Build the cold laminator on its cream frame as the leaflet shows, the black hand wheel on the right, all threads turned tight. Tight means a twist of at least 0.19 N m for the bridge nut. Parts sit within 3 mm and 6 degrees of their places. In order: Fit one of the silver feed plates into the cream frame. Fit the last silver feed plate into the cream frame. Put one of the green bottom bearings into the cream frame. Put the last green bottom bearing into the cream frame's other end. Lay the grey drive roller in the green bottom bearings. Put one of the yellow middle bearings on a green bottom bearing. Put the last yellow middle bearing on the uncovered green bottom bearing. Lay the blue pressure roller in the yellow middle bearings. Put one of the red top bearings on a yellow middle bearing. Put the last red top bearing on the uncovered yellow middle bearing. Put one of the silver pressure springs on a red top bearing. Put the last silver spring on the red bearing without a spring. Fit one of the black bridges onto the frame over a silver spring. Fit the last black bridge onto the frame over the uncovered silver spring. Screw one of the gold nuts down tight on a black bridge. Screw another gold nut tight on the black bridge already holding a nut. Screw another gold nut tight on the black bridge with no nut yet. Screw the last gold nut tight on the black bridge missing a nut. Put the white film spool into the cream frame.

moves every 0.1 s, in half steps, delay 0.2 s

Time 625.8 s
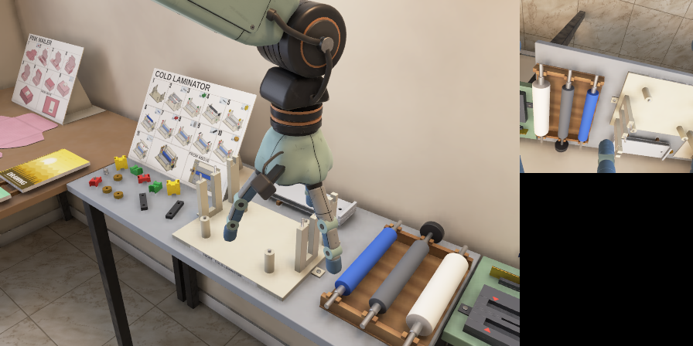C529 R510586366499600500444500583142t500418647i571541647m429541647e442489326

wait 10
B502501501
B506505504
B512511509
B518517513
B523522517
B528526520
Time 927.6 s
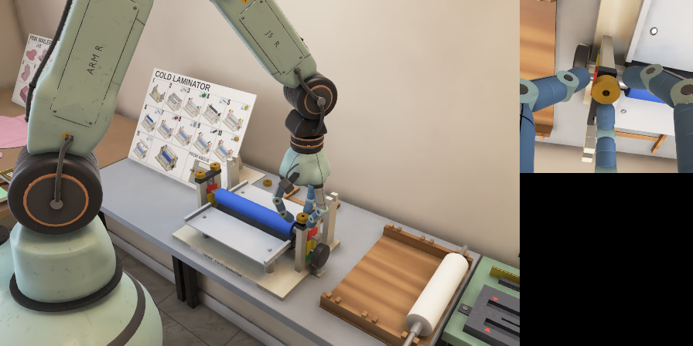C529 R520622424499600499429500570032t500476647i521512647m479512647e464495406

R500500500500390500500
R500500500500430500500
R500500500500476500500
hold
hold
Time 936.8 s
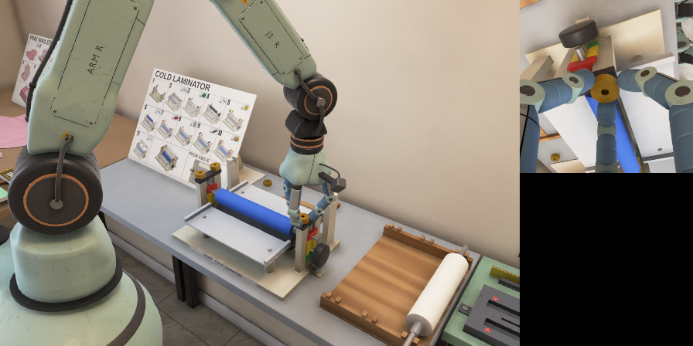C529 R520622424499600500400499497023t500479647i516509646m484510647e465495406

R500500500500594500500t500509497i490495495m510494495
R502500500498612500500t500514494i484491490m516490490
R502500500498616500500t500514493i483490489m518487488
R502500500500618500500
R502500498500620500500m516486489
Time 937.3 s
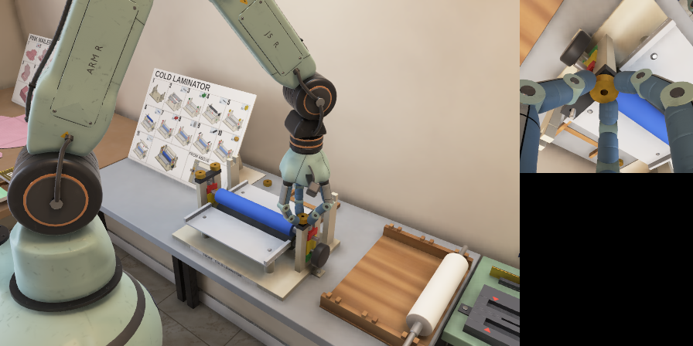C529 R520622424499600499430500571017t500482646i514508646m487511646e465495406

R502498498500616500500
R500498498500616500500m515485489
R500498496500618500500
R500498496500618500500
R500498496500620500500
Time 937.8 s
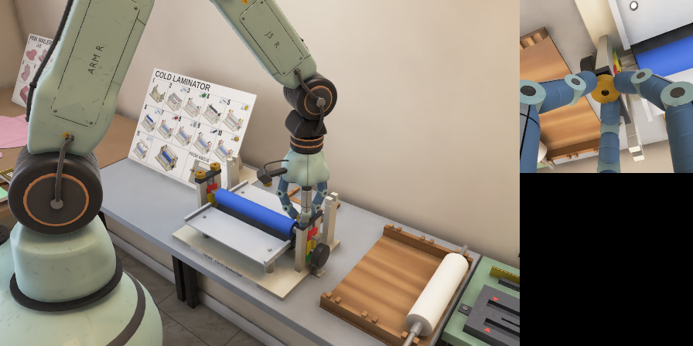C529 R520622425499600500523500597017t500483645i514508646m487511646e465495406

R500498496500618500500
R500498496498616500500
R498498496498616500500i482491489m514484489
R498498496500618500500
R498498496500620500500
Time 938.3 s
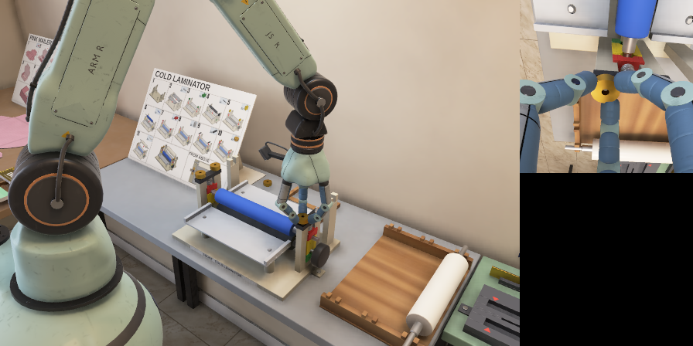C529 R521622425499600499597501523017t500482645i514508646m488511646e465495407

R496498496500620500500
R496498498500618500500
R496498498500618500500
R496498498500618500500
R496498498500618500500m513485490
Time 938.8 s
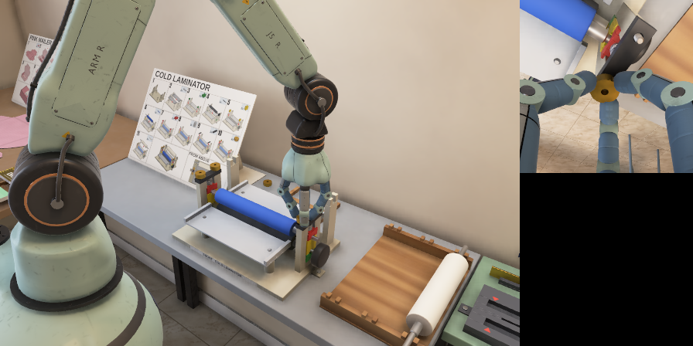C529 R521622424499600500563500423017t500482646i514508646m487510646e465496406

R496498500500618500500
R496498500500618500500
R496498500500618500500
R498498500500620500500
R498498502500610500500
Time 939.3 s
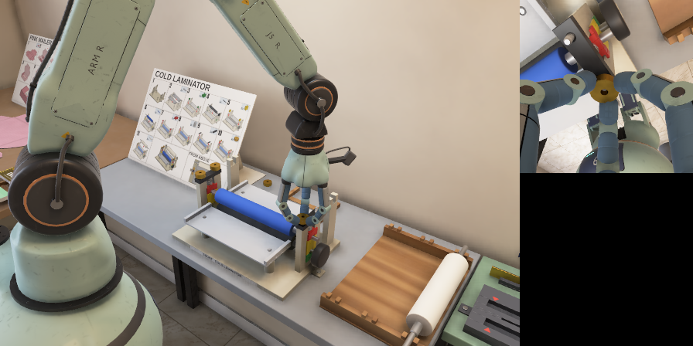C529 R521622424499600500448499414017t500482646i513508645m487510646e465495406

R498498502500570500500i483492491m514485490
R500498502
hold
R500498502500500500500
hold
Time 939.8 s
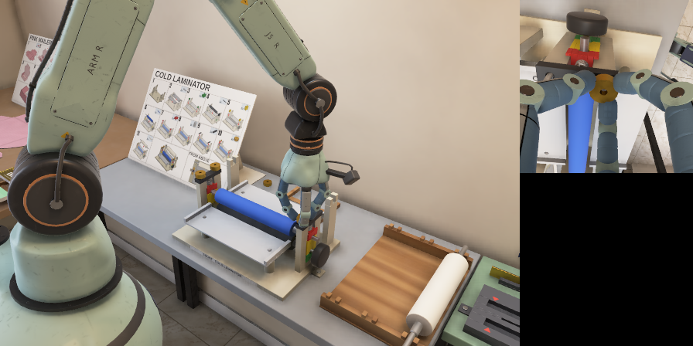C529 R520622424499600500412499452017t500481646i513508646m487509646e465495406

hold
R500498502500492500500t500511495i488493493m511490493
R500498502500480500500t500504499i496498498m504496498
R500498502500442500500t500499500i501500500m499501500
R500498502500402500500t500497500i503501500m498501500
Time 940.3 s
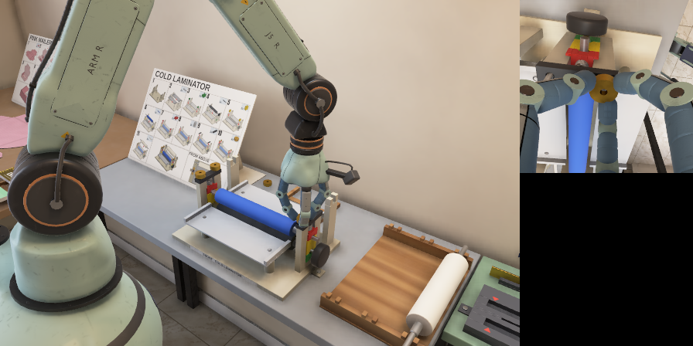C529 R520622424499600500415499447018t500481646i513508646m486510646e465495406

R500500502500382500500t500496500i503502500m497502500
R500500500500380500500
R500500500500382500500t500499500
R500500500500382500500i503501500m497501500
R500500500500382500500i503501500
